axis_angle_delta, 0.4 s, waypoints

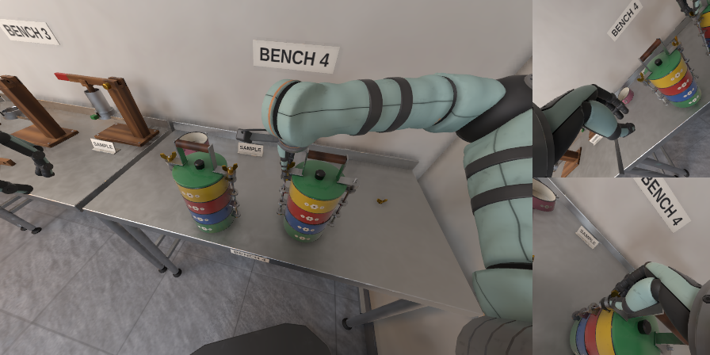R 466 -139 244, 2 0 -100, 89 -46 1, 4, tips 13 30 105, 18 44 105, 3 49 105. L 414 287 320, 16 -8 -98, -89 42 -18, 18, tips 13 -24 104, 18 -54 105, 4 -54 105. Base. Camera 157 -17 526, 68 -17 -71, -21 -98 3

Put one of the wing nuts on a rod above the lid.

right position: 0.1 -0.1 -0.4; rotation: -0.01 0.01 -1.00 8.4; gripper: 0.0; thumb: 0.0 1.1 -0.3; index: -0.1 -0.5 -0.2; middle: 0.0 -0.5 -0.2
left position: 0.0 0.0 0.0; rotation: 0.71 0.70 -0.10 0.1; gripper: 1.8; thumb: 0.0 0.0 0.0; index: 0.0 0.0 0.0
base: 0.0 0.0 0.0
